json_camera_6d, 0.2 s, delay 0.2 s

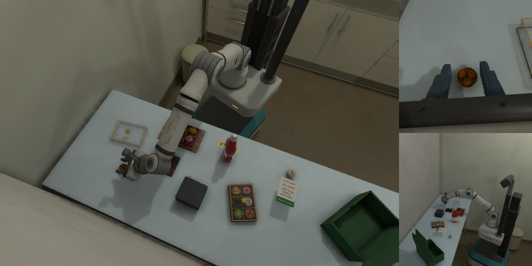R -318 134 909, -78 12 61, 23 -86 46, 41. Base. Camera 1618, 3 -47 -88
{"arm": {"position": [-0.318, 0.134, 0.909], "rotation": [-0.578, -0.496, -0.647, 0.227, -0.860, 0.457], "gripper": 0.041}, "base": [0.000, 0.000, 0.000]}

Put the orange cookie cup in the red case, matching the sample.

{"arm": {"position": [-0.319, 0.140, 0.922], "rotation": [-0.577, -0.501, -0.645, 0.236, -0.858, 0.456], "gripper": 0.038}, "base": [0.000, 0.000, 0.000]}
